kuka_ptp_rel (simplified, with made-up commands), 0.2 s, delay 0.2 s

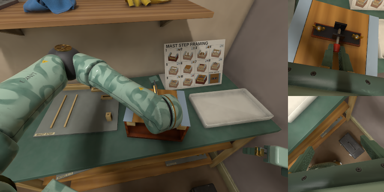R joints 34 68 -39 131 75 -94 82, 442 -311 103, 42 1 -91, 0 -100 -1, 110. L joints 95 22 -99 127 92 -131 -15, 462 82 172, 63 16 -76, 25 -97 0, 14. Torso joints 284. Base. Head 20 46. Camera 164 27 552, 65 24 -72, 34 -94 0

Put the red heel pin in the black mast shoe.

L: PTP_REL {A1 0.00, A2 -0.03, A3 0.03, A4 -0.08, A5 -0.01, A6 0.02, A7 -0.07}
L: GRIP(0.1)
